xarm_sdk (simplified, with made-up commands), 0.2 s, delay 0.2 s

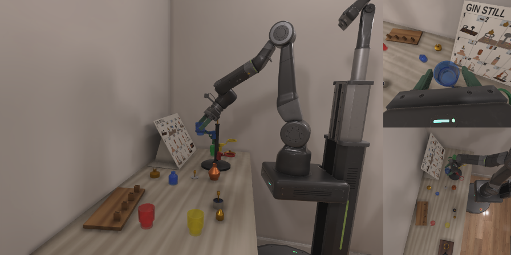R 501 -150 245, 65 17 -74, 27 -96 1, 73. Base. Camera 447 1009 450, 8 -98 -18, -100 -9 2
arm.set_servo_cartesian([501.4, -150.0, 244.7, 179.0, -42.5, 16.4])
arm.set_gripper_position(561)
base.move(0.0, 0.0, 0.0)

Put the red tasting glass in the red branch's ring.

arm.set_servo_cartesian([489.4, -146.9, 278.0, 179.0, -43.0, 17.2])
arm.set_gripper_position(630)
